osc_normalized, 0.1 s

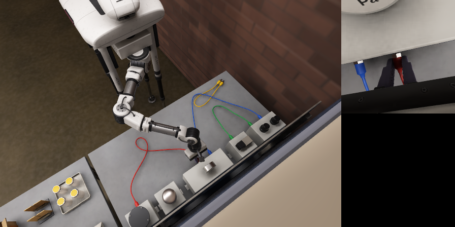R 862 -24 57, 33 0 -94, 0 -100 0, 17. Base. Camera 1042 -269 1177, -40 22 -89, 55 83 -5

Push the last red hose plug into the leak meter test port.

[0.002, 0.001, -0.005, 0.000, 0.000, 0.000, 1.00, 0.000, 0.000, 0.000]
